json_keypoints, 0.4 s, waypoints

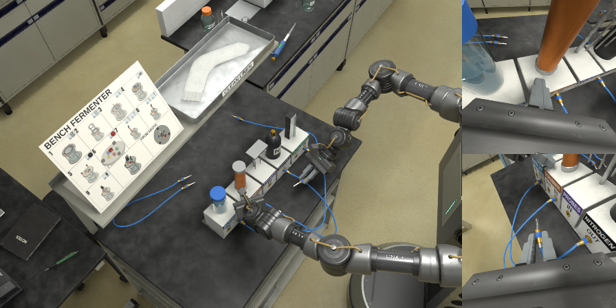R 581 -87 133, 51 57 -64, 75 -66 0, 13. L 791 45 130, 45 -65 -61, -83 -56 -1, 0. Base. Camera 516 830 1659, 20 -52 -83, -96 -27 -7
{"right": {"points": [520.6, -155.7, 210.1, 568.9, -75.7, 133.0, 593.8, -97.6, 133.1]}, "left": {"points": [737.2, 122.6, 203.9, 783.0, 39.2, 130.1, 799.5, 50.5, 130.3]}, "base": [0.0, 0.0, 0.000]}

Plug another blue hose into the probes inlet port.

{"right": {"points": [512.7, -114.5, 193.2, 587.0, -59.1, 116.3, 597.2, -76.3, 116.3]}, "left": {"points": [737.5, 121.5, 190.0, 781.3, 39.7, 113.3, 797.9, 51.0, 113.3]}}
